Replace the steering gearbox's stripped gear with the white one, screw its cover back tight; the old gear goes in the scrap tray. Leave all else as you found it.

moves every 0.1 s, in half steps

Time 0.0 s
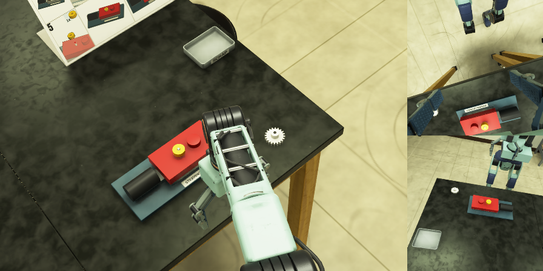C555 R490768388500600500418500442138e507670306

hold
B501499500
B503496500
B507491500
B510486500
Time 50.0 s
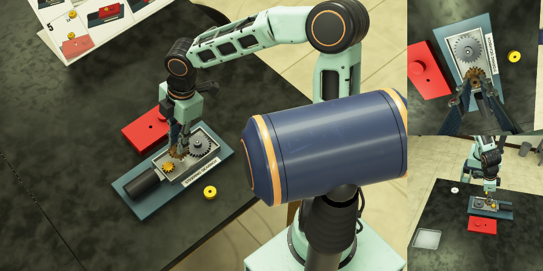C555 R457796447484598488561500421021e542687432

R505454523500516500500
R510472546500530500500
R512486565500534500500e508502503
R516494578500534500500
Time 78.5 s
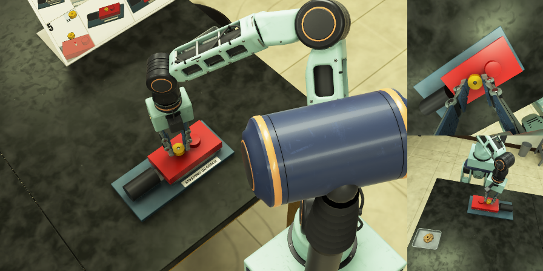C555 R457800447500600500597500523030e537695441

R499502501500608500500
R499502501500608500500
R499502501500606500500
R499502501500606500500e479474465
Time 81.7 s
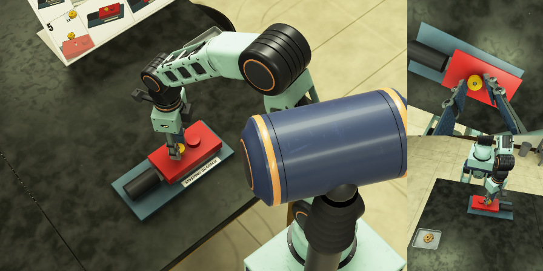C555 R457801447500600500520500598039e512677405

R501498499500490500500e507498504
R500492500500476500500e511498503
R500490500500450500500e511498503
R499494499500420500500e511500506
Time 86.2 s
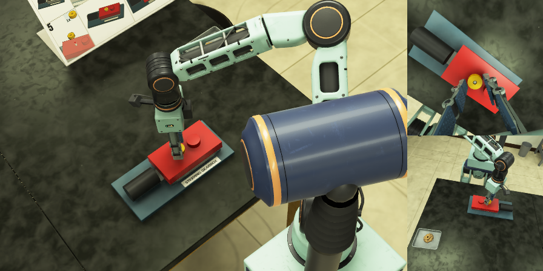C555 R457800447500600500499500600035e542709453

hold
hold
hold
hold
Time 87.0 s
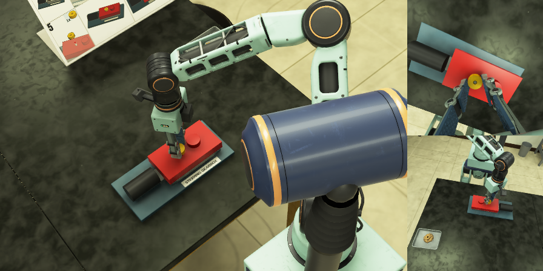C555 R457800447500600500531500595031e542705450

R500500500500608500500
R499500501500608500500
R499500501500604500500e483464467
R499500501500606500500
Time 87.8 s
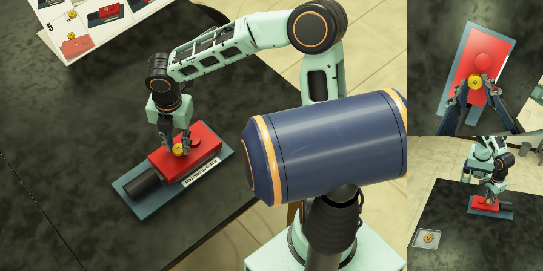C555 R457800447500600500593500464031e533688433

R499500501500608500500
R499500501500608500500
R499500501500606500500
R499500501500606500500
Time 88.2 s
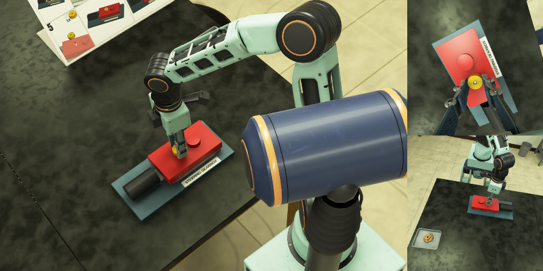C555 R457800447500600500537500407031e528683425

R500500500500606500500e481486471
R499500501500606500500
R499500501500606500500
R499500501500608500500
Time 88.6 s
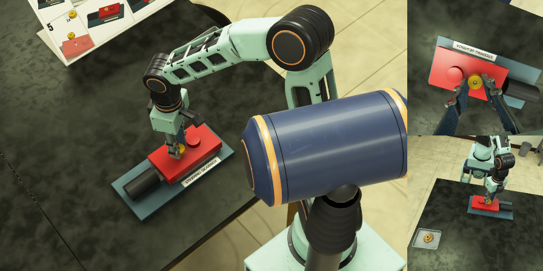C555 R457800447500600500459500409031e523680419

R500500503500608500500
R501500501499606501500
R500500500499606501500e488494484
R499500501500606500500
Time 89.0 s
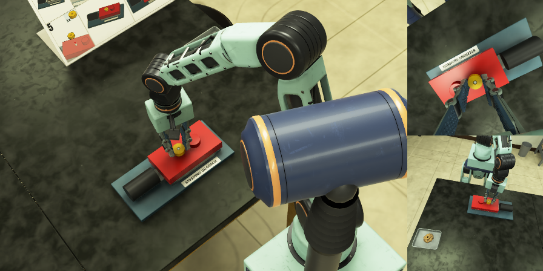C555 R457800447500600500410500457031e520678414

R499500501499608501500
R501500501500608503500
R501500501501606501500
R500500500501606501500
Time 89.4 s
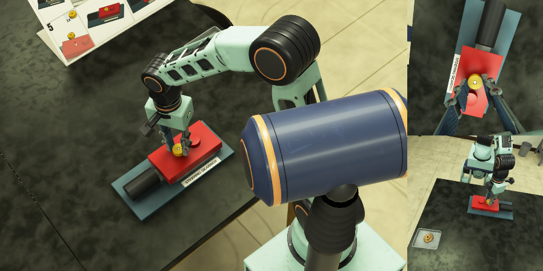C555 R457800447501600500411501546031e516677410

R500500500501608501500e493498487
R500500500501608501500
R501500501501604501500
R500500500500606500500
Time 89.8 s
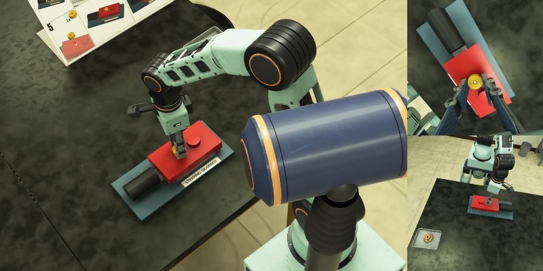C555 R457800447500600500472501596031e514677407

R500500500500600500500
R500500500501562501500
hold
hold
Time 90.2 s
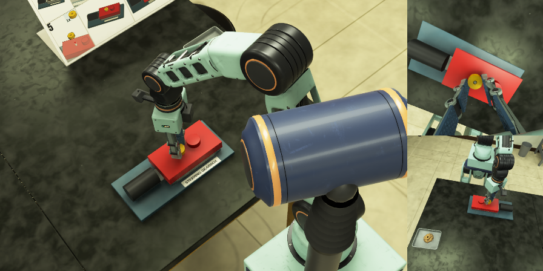C555 R457800447500600500519500598031e513677405

hold
R499500501501500499515
R499500501501500499508
R500500500
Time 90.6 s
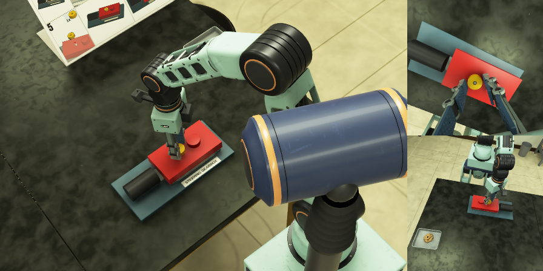C555 R457800447500600500520500598042e513677405

hold
R501498499500492500500
R500492500500476500500
R500492500500450500500
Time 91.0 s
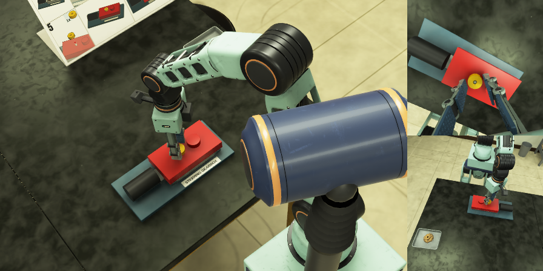C555 R457800447500600500512500599039e513677405

R500496500500420500500
R500500500500402500500
R500500500500396500500e514502517
R500500500500396500500
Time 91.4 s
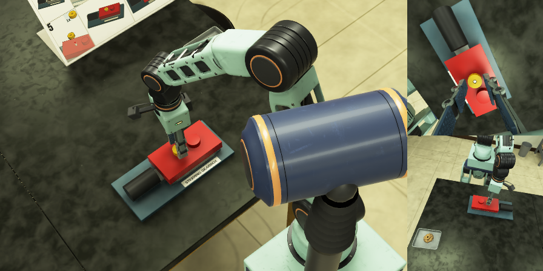C555 R457799447500600500446500584039e515677407

R501500501500396500500
R500500500500396500500
R500500500500396500500
R500500500500396500500
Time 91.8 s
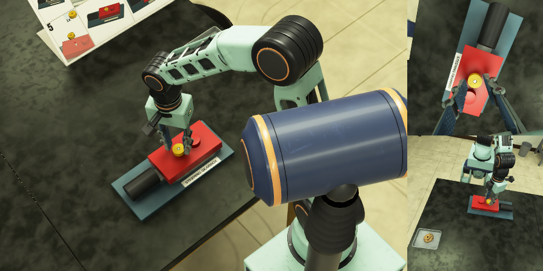C555 R457799447500600500402500521039e518677410

R500500500501396499500e515506522
R500500500501396499500
R501500501500398500500
R500500500500396500500
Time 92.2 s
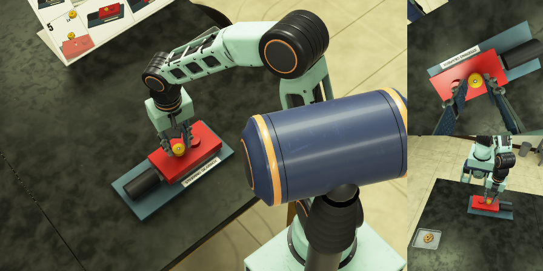C555 R457799447500600500416500445039e521678414

R500500500500396500500
R500500500500396500500
R500500500500394500500e519512529
R500500500500396500500
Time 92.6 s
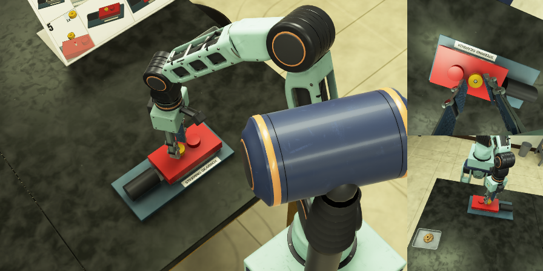C555 R457799447500600500481500402039e525680419

R500500500500396500500
R499500499501398499500
R500502500501394499500e520520536
R500502500500396500500
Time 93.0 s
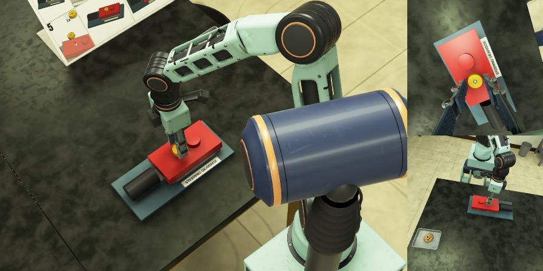C555 R457799447500600500557500418039e529683426

R501500501500396500500
R500500500500396500500
R500500500500396500500e523530542
R499500501500396500500
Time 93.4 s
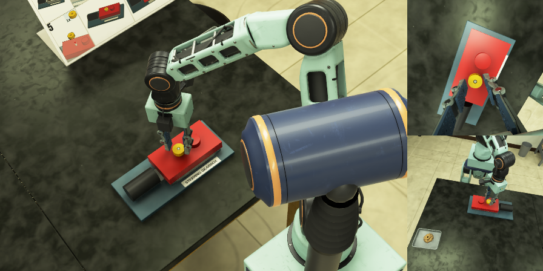C555 R457799447500600500598500482039e534689434

R500500500500396500500
R500502500500398500500
R500502500500396500500e520542542
R500500500500394500500
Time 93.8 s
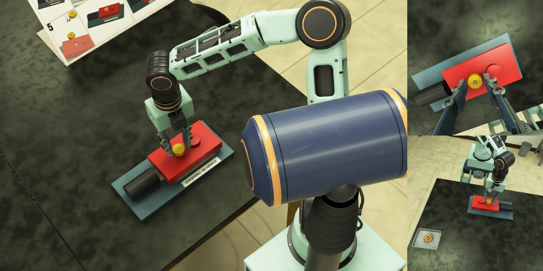C555 R457799447500600500582500557039e539697443

R500500500500394500500
R500500500500396500500
R500502500500396500500
R500504500500418500500e509538527
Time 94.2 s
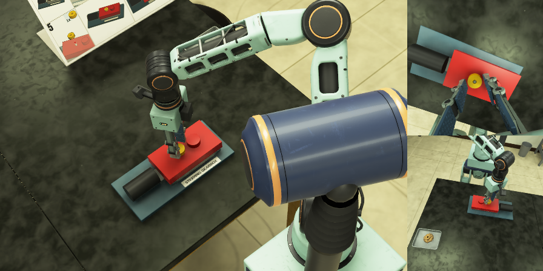C555 R457799447500600500516500599039e542705450

R500508497500460500500
R500508497
hold
hold
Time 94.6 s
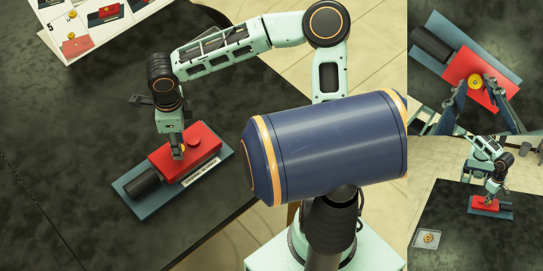C555 R457800447500600500499500600039e542708452

hold
R499500501500500500461
hold
R500500500
hold
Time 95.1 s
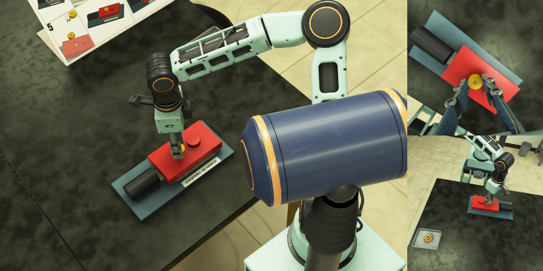C555 R457800447500600499499501600031e542709452

hold
hold
R501500501500526500500
R501500501500568500500
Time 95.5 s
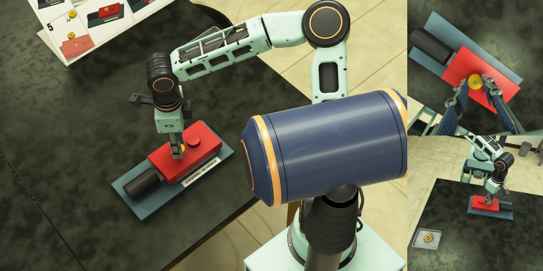C555 R457800447500600499506501600030e542708452

R501500501501598499500e488462473
R500500500501608499500
R500500500500606500500
R500500500500606500500
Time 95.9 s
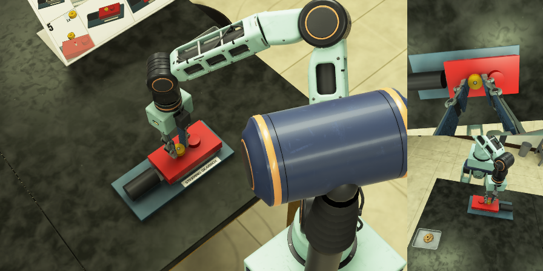C555 R457800447500600500574500567030e539699445

R500500500500606500500
R500500500500608500500
R500500500500606500500e480468464
R500500500500608500500
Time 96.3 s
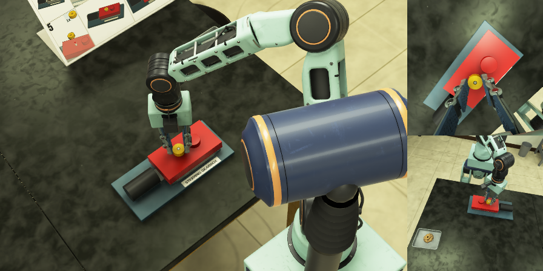C555 R457800447500600500600500493030e535690436

R500500500500608500500
R500500500500604500500
R500500500500606500500
R499500501500606500500
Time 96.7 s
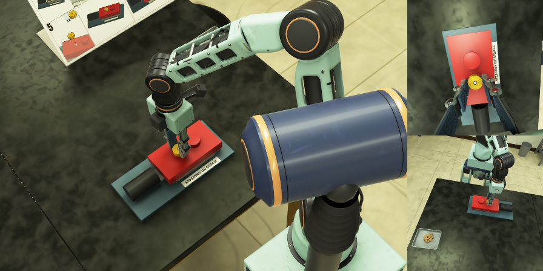C555 R457800447499600500564500423030e530684427

R499500501499606499500e478486471
R499500501499608499500
R499500501500606500500
R499500501500606500500
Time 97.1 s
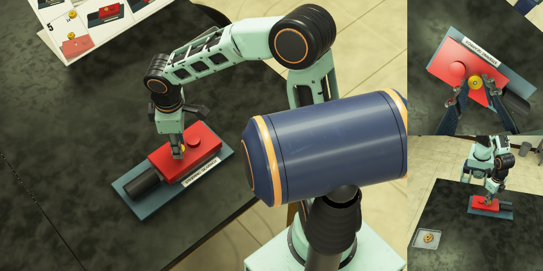C555 R457800447500600500487500401030e525681420

R499500501499606501500e484492482
R499500501499606501500
R499500501499606501500
R500500503499608501500
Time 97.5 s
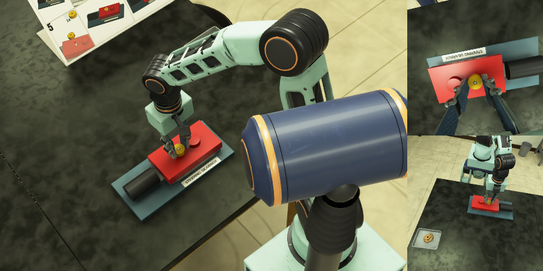C555 R457800447501600500420501441030e520679415

R500500503499606501500
R500500503500608503500
R500500503501606501500
R500500503501606501500e492496486
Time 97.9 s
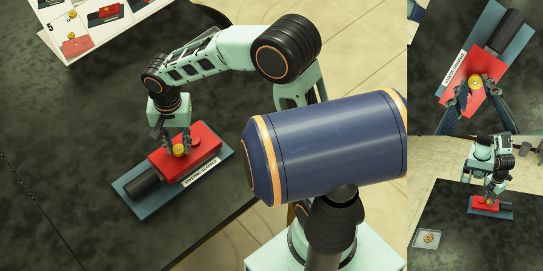C555 R457801447501600500402501518030e517678411

R500500503501606501500
R500500503501606501500
R501500501501608501500
R501500501501606501500
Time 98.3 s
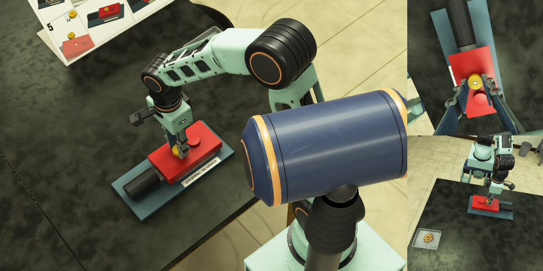C555 R457801447500600499445501584030e515677408

R501500501501604499500
R501500501501606499500
R501500501500582500500
R501500501500540500500
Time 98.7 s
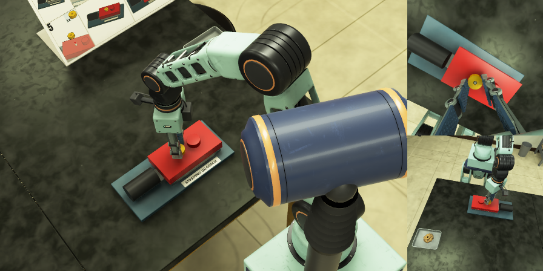C555 R457801447500600499515501599030e512677405

hold
hold
R501500501501500499515
R501500501501500499508
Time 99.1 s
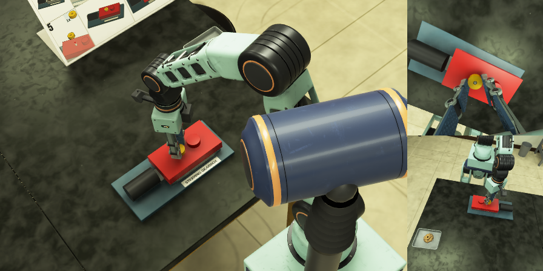C555 R457801447500600500520500598033e512677405

hold
hold
R499500499500496500500
R499494499500484500500
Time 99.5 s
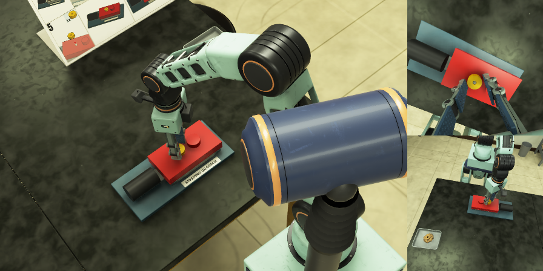C555 R457801447501600500519500598039e512677405

R500490500500466500500
R500492500500436500500e517500509
R500496500500408500500
R501500501500398500500
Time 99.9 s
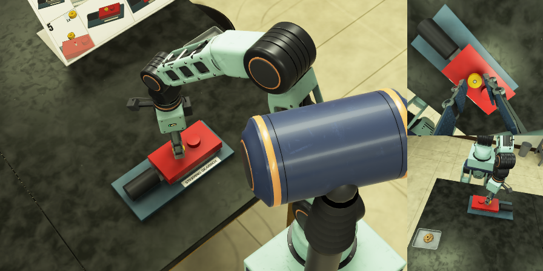C555 R457799447500600500473500596039e515677406

R500500500500396500500
R500500500500396500500
R500500500500398500500
R501502499500396500500
